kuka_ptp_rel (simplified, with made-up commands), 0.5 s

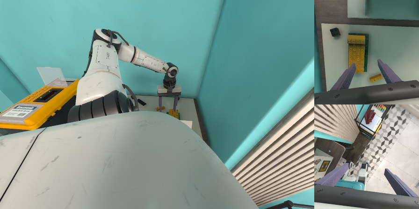R joints 133 39 -97 110 -51 98 -108, 343 -144 419, 0 0 -100, 0 -100 0, 128. L joints 14 102 -42 93 -78 62 -108, 315 589 112, 0 -1 -100, -98 21 0, 78. Torso joints 378. Base. Head 73 40. Camera 94 81 607, 22 74 -64, 96 -29 0

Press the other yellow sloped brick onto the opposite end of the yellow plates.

R: PTP_REL {A1 0.01, A2 0.06, A3 0.00, A4 0.05, A5 0.00, A6 0.00, A7 -0.01}
L: PTP_REL {A1 0.75, A2 -13.43, A3 3.80, A4 -29.00, A5 -2.12, A6 6.15, A7 -8.84}
